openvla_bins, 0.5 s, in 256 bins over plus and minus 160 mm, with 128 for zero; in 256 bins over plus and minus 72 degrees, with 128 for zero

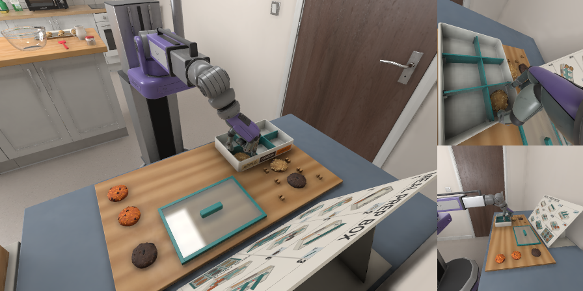R 76 14 693, -11 78 62, 95 26 -15, 30, tips 14 12 122, 15 82 123, 7 33 75, -8 30 69, -17 31 61. Base. Camera 511, 0 -78 -63

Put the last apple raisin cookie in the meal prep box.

204 128 110 130 113 106 97 129 127 128 128 130 128 127 130 135 127 128 133 127 128 130 128 128 128
